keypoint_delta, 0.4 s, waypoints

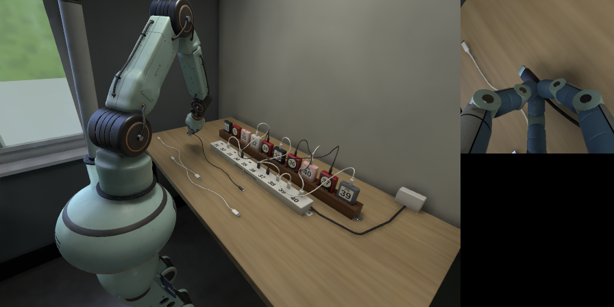R -190 460 1078, -30 79 53, 68 57 -45, 0, tips 0 -7 147, 7 3 147, -7 3 147. Base. Camera 556, 2 48 88, 100 -3 0

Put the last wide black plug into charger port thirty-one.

R495464486542523488552510497t500505497i493497496m508497496 B500500500
